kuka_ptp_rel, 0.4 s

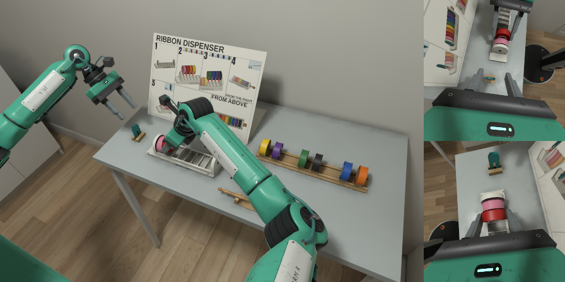R joints 60 4 -64 80 -110 72 -27, 597 180 60, 0 59 -81, 100 1 1, 54. L joints 47 51 -30 88 -83 97 -63, 613 342 133, 0 -60 -80, -100 0 0, 50. Torso joints 631. Base. Camera 150 -261 695, 58 37 -73, 45 -89 -9

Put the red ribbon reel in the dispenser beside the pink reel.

R: PTP_REL {A1 -0.27, A2 -0.09, A3 -0.20, A4 -0.42, A5 -0.14, A6 -0.40, A7 -0.35}
R: GRIP(45.2)
